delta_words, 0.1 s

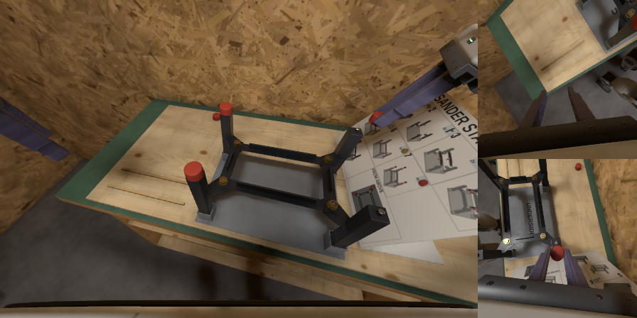R 323 236 323, -32 93 18, 52 1 86, 31. L -339 219 221, -8 97 22, 77 20 -60, 50. Base. Head 0 50. Camera 505, 0 77 64, 100 0 0

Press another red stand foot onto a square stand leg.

R left 4 down 10 near 2 ccw 2 tipleft 1 close 31 L right 0 B500500500
